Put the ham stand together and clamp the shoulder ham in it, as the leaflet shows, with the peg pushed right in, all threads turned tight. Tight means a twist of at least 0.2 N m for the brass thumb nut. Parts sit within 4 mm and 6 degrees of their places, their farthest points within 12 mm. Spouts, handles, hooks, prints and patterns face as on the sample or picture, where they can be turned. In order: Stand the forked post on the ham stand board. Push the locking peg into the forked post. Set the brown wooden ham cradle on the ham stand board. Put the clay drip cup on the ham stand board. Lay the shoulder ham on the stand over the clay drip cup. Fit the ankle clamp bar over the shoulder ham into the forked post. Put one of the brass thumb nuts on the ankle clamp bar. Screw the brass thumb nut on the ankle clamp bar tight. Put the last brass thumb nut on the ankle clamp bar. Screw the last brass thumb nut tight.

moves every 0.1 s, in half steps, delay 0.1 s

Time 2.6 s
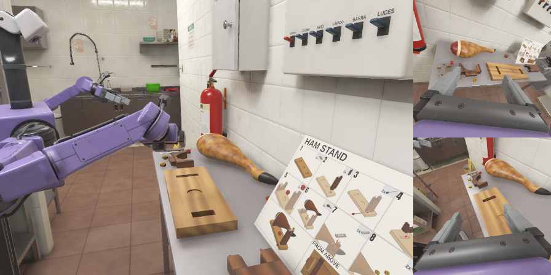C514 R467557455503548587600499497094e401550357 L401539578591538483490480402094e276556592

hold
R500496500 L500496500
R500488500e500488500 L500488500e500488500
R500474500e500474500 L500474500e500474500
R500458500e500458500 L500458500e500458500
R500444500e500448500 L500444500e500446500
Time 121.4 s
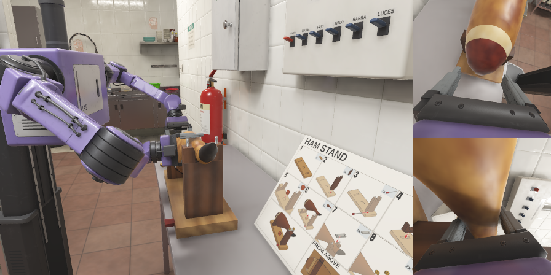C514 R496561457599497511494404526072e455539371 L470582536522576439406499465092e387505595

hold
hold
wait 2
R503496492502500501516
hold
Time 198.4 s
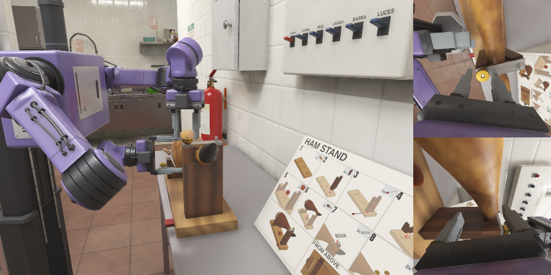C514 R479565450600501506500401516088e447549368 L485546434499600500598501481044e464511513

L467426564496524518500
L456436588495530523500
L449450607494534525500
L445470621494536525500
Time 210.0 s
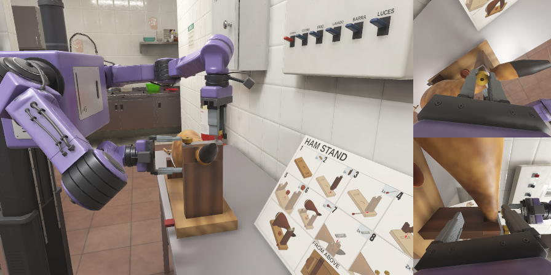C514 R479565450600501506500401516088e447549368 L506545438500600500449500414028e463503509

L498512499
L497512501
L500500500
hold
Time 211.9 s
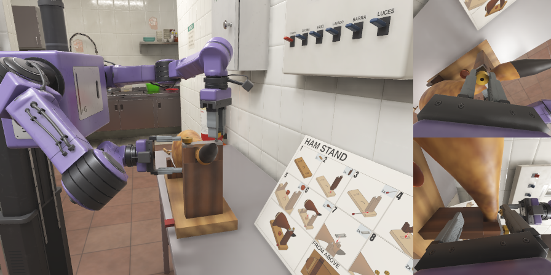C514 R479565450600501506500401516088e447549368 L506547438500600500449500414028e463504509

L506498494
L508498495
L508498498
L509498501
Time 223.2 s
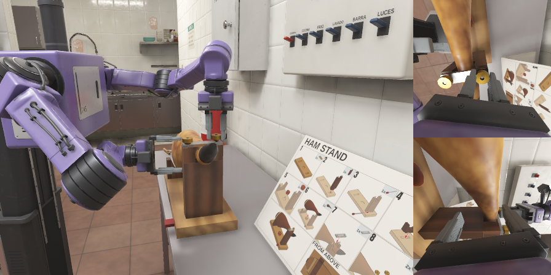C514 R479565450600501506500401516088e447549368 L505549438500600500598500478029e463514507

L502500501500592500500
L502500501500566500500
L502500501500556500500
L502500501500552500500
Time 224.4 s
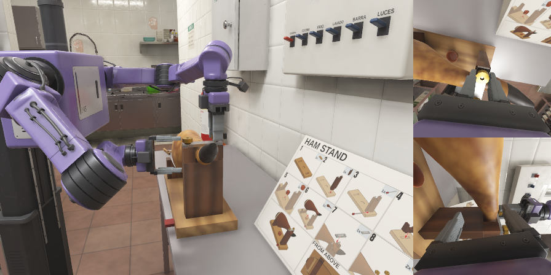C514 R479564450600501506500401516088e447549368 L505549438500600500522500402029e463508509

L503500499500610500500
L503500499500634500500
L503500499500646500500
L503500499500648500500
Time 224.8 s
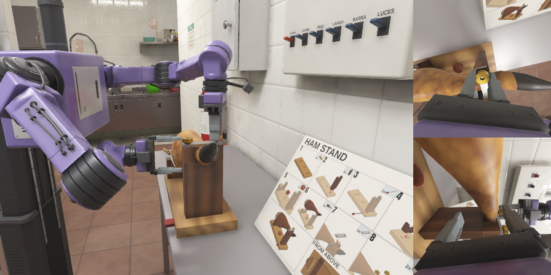C514 R479564450600501506500401516088e447549368 L505549438500600500480500402029e463505510

L501500498500650500500
L501500498500650500500e500484500
L501500498500648500500
L501500498500628500500
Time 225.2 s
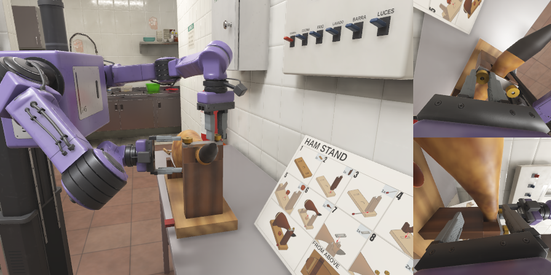C514 R479565450600501506500401516088e447549368 L505549438500600500411500455029e463502510

L501500498500598500500
L499500497500542500500
L499500497500486500510
L499500497500428500508
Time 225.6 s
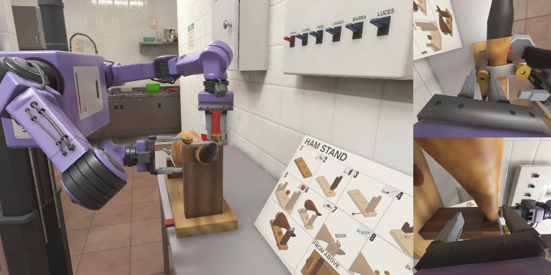C514 R479565450600501506500401516088e447549368 L505549438500600500401500512029e463500510

L501500498500388500500
L500500500500364500500
L500500500500354500500e501524498
L500500500500350500500
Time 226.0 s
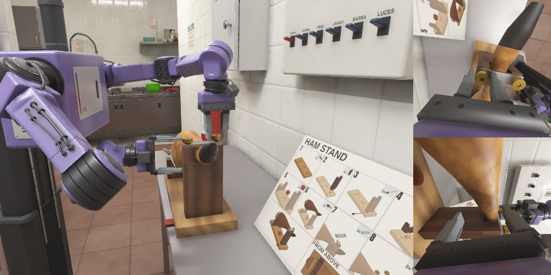C514 R479565450600501506500401516088e447549368 L505549438500600500403500474037e463501510

L500500500500348500500
L500500500501348498500
L500500500501350498500
L498500499501350498500
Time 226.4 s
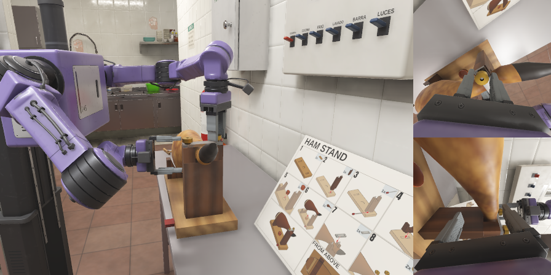C514 R479565450600501506500401516088e447549368 L506549438500600500461500408037e463505510

L497500501500350500500
L500500500500348500500
L500500500500354500500e496530495
L500500500500380500500
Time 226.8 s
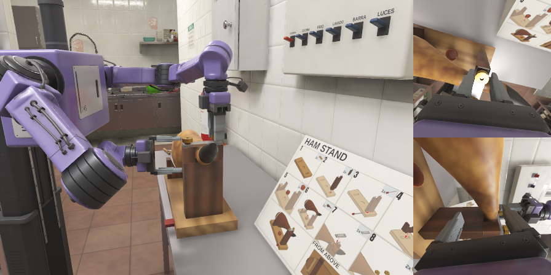C514 R479565450600501506500401516088e447549368 L505549438500600500541500409037e463508509

L500500500500410500500
L500500500500434500500
L500500500500444500500
L499500502500448500500
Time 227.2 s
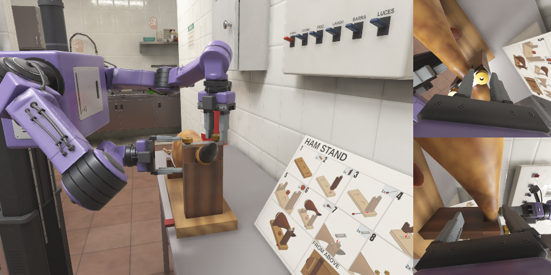C514 R479565450600501506500401516088e447549368 L506549438500600500584500446037e463512508

L499500502501450498500
L500500500501450498500
L500500500500450500500
L500500500500450500500
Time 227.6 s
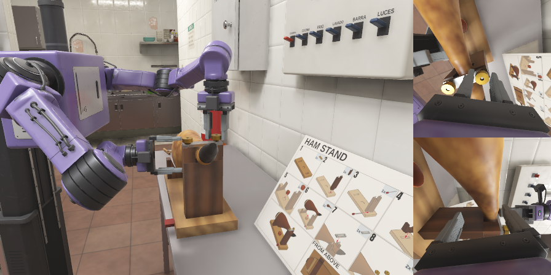C514 R479565450600501506500401516088e447549368 L505549438500600501596500472037e463513508

L500500500500452500500
L498500499500452500500
L498500499500450500500
L500500500500442500500
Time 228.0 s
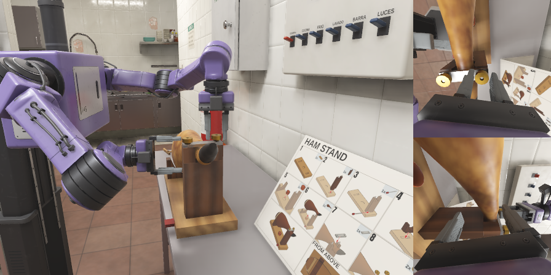C514 R479565450600501506500401516088e447549368 L505549438500600501600500499037e463514507

L500500500500442500500
L500500500500474500500
L500500500500520500484
L499500502500576500500
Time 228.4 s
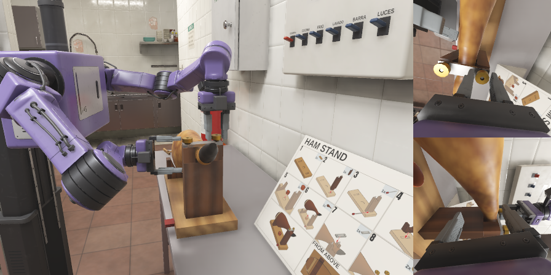C514 R479565450600501506500401516088e447549368 L505549438500600500596500527037e462516506

L499500502500614500500
L499500502500638500500
L500500500500642500500
L502500501500618500491
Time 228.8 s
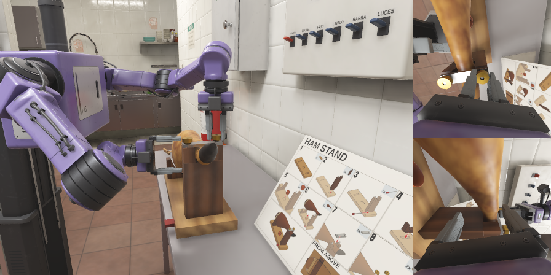C514 R479565450600501506500401516088e447549368 L505549438500600500598500478027e463513508

L502500501500590500500
L502500501500566500500
L502500501500556500500
L502500501500552500500
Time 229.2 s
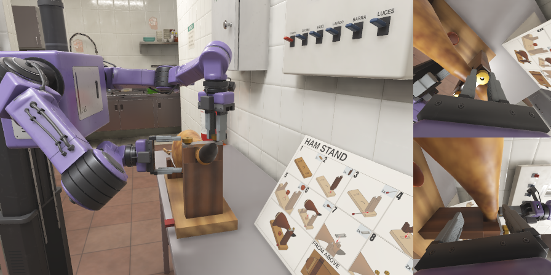C514 R479564450600501506500401516088e447549368 L505549438500600500570500429027e463510509

L502500501500550500500
L503500499500550500500
L503500499500548500500
L503500499500550500500e501496498
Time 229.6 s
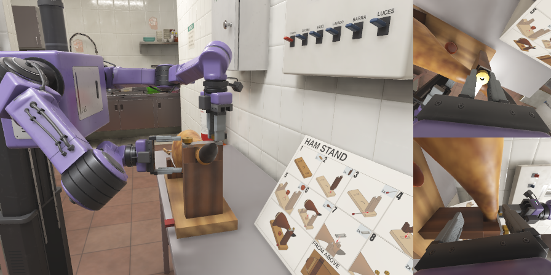C514 R479564450600501506500401516088e447549368 L505549438500600500547500412027e463509509

L503500499500550500500
L503500499500550500500
L503500499500554500500
L503500499500580500500
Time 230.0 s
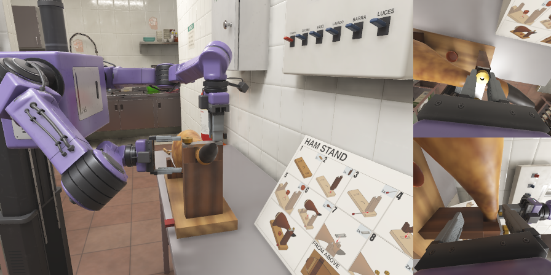C514 R479564450600501506500401516088e447550367 L505549438500600500522500402027e463508509

L503500499500610500500
L503500499500634500500
L503500499500644500500
L503500499500648500500
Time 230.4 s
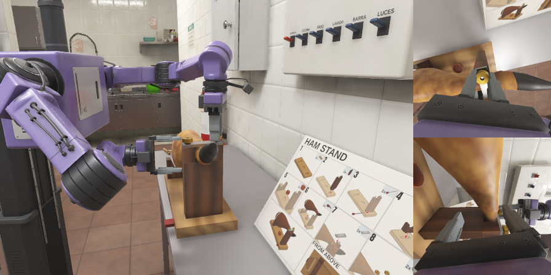C514 R479564450600501506500401516088e447549367 L505549438500600500471500404027e463505510

L502500497501650498500
L502500497501650498500e499482497
L502500497500648500500
L502500497500628500500
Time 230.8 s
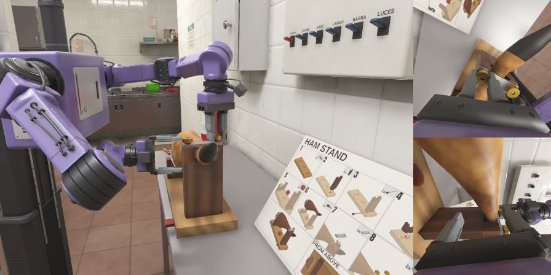C514 R479564450600501506500401516088e447549367 L505549438500600500411500455027e463502510

L502500497501604498500
L500500496501566498500
hold
hold
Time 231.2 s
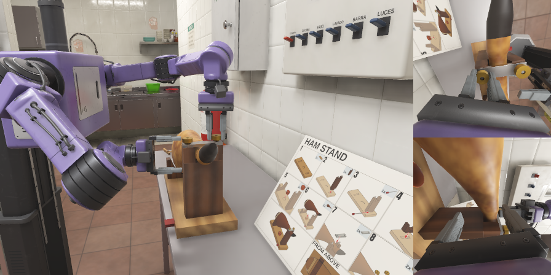C514 R479565450600501506500401516088e447549367 L505550438500600500401500515027e463500510

hold
hold
hold
L499500497500500500500
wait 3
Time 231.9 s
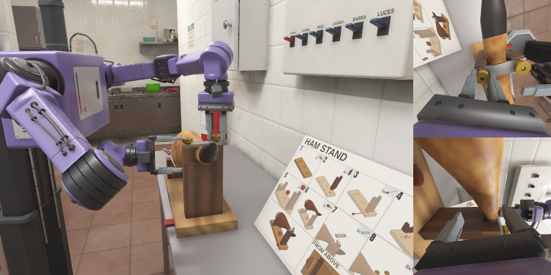C514 R479565450600501506500401516088e447549367 L505550438500600500402500521027e463499510

L499500497501476498510
L499500497501450498500
L499500497501412498500
L500498500498382499500
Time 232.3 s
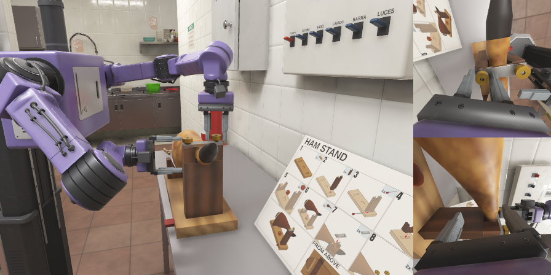C514 R479565450600501506500401516088e447549367 L505550438500600501400500507037e463500510

L500498500498362499500
L499500502498352499500
L500500500500350500500
L500500500500350500500
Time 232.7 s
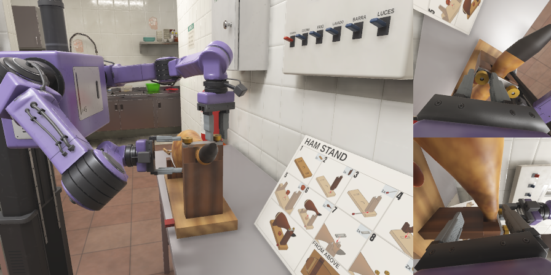C514 R479565450600501506500401516088e447549367 L505549438500600500421500439037e463502510

L500500500500350500500e501528494
L500500500500350500500
L500500500500348500500
L500500500500348500500
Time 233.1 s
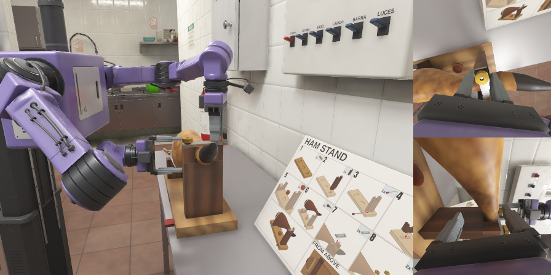C514 R479565450600501506500401516088e447549367 L505549438500600500491500400037e463506510

L500500500500348500500
L500500500501354498500
L500500500501380498500
L498500499500410500500
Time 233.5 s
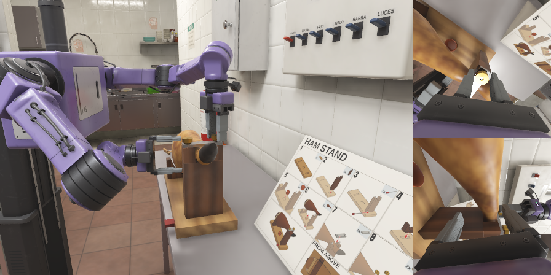C514 R479565450600501506500401516088e447549367 L506549438500600500566500425037e463509509

L498500499500434500500
L499500502500446500500
L499500502500450500500
L500500500500450500500
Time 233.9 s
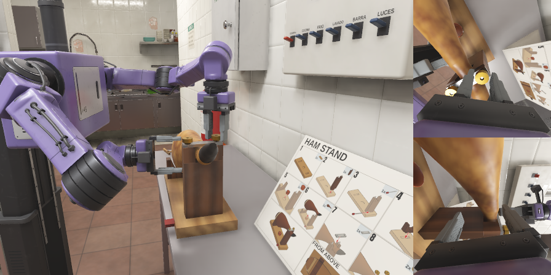C514 R479565450600501506500401516088e447549367 L505549438500600500590500456037e463511508

L500500500500450500500
L500500500500450500500
L500500500500450500500
L500500500500450500500
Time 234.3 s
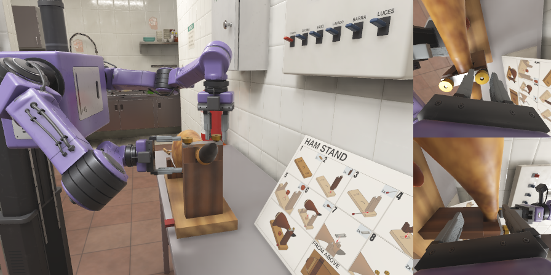C514 R479565450600501506500401516088e447549367 L505549438500600500598500482037e463512508

L500500500500450500500
L500500500500450500500
L500500500500444500500
L500500500500444500500
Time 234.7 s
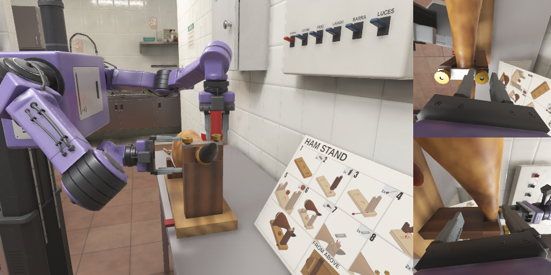C514 R479565450600501506500401516088e447549367 L506549438500600500600500509037e463514507

L500500500500474500500
L497500501500520500484
L500500500500574500500
L500500500500614500500
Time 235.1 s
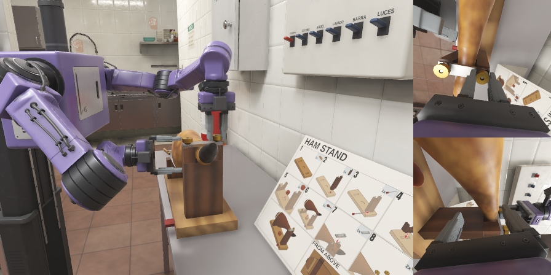C514 R479565450600501506500401516088e447549367 L505549438500600500598500519029e463514507

L500500500500638500500
L500500500500642500500
L502500501500620500490e502484504
L502500501500590500500
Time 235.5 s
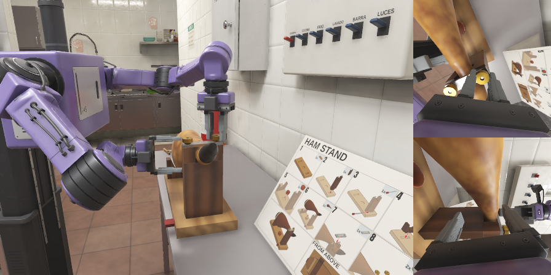C514 R479565450600501506500401516088e447549367 L505550438500600500587500451029e463511508

L502500501500566500500
L502500501500554500500
L502500501500550500500
L502500501500550500500
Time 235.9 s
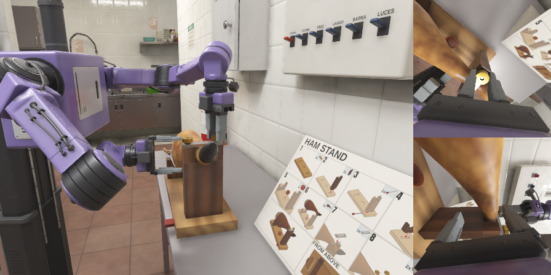C514 R479564450600501506500401516088e447549367 L505550438500600500562500421028e463509509

L502500501500550500500
L503500499500550500500
L503500499500550500500
L503500499500550500500
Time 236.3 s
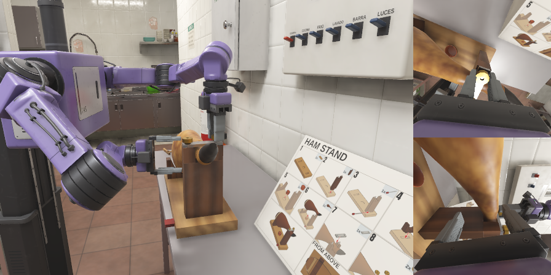C514 R479564450600501506500401516088e447549367 L505550438500600500538500408028e463508509

L503500499500550500500
L503500499500554500500
L503500499500580500500
L503500499500610500500
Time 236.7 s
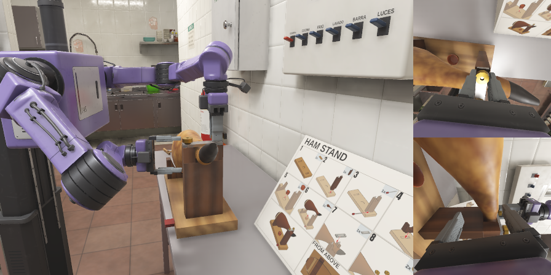C514 R479564450600501506500401516088e447549368 L505550438500600500511500401028e463507509

L503500499500634500500
L503500499500644500500
L503500499500648500500
L501500498500650500500e499484502
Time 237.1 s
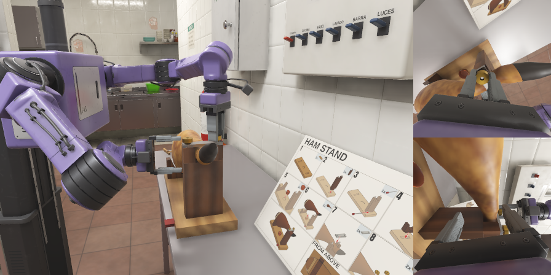C514 R479564450600501506500401516088e447549368 L505550438500600500444500417028e463504510

L501500498500652500500
L501500498500648500500
L501500498500628500500
L501500498500598500500
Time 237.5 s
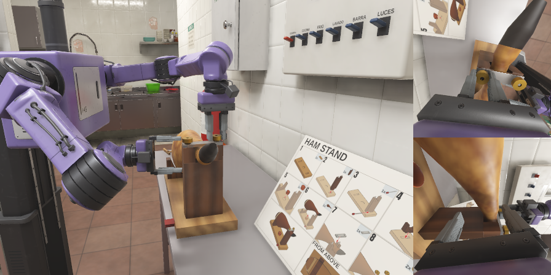C514 R479565450600501506500401516088e447549367 L505550438500600500401500483028e463501510

L501500498500542500500
L499500497500486500510
L499500497500428500508
L499500497500386500500
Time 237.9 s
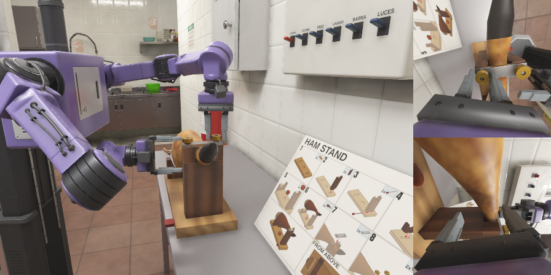C514 R479565450600501506500401516088e447549367 L505550438500600500400500506038e463499510

L500500500501362498500
L500498500501354498500e500526500
L499500502500350500500
L500500500498350499500
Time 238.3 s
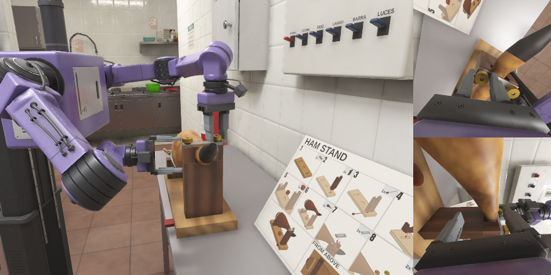C514 R479565450600501506500401516088e447549367 L505550438500600501415500447036e463501510

L500500500498350499500
L500500500501350498500
L500500500500348500500
L500500500500348500500
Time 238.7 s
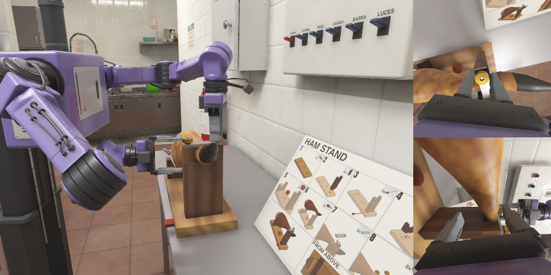C514 R479565450600501506500401516088e447549367 L505550438500600500491500400036e463506510

L500500500500348500500
L500500500500354500500
L500500500500380500500
L500500500500410500500
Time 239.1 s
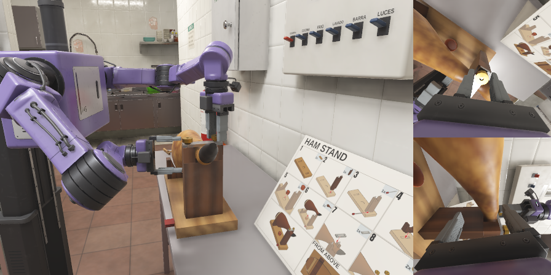C514 R479565450600501506500401516088e447549368 L506550438500600500566500425036e463509509

L500500500500434500500
L498500499500446500500
L500500500500450500500
L499500502500450500500
